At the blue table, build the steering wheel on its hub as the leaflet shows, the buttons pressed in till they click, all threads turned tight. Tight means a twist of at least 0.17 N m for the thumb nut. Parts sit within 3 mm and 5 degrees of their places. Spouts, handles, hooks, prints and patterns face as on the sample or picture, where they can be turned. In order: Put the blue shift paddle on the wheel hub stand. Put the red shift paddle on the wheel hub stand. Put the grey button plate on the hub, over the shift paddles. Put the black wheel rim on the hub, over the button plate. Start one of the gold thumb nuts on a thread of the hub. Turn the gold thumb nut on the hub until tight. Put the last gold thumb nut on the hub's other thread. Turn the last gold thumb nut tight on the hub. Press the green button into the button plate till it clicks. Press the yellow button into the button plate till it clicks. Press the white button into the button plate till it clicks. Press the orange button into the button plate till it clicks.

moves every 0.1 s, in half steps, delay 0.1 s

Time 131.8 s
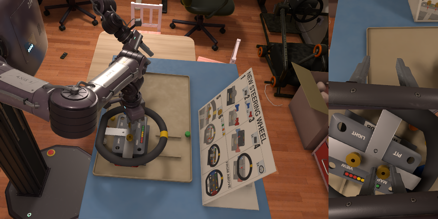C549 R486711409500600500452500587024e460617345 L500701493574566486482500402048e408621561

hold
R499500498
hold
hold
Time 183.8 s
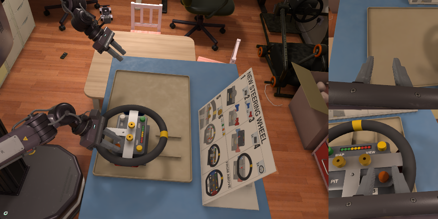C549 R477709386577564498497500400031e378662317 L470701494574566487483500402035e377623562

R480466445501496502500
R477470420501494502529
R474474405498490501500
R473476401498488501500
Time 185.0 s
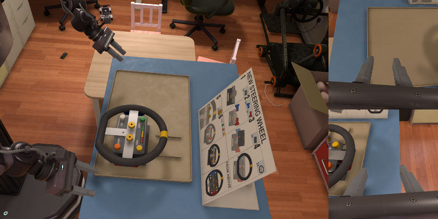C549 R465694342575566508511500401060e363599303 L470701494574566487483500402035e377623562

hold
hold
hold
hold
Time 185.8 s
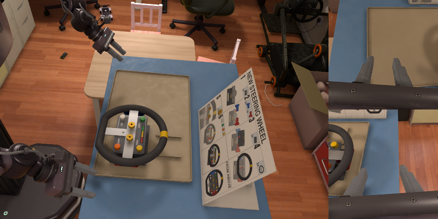C549 R465694342575566508510500401060e363599303 L470701494574566487483500402035e377623562

done
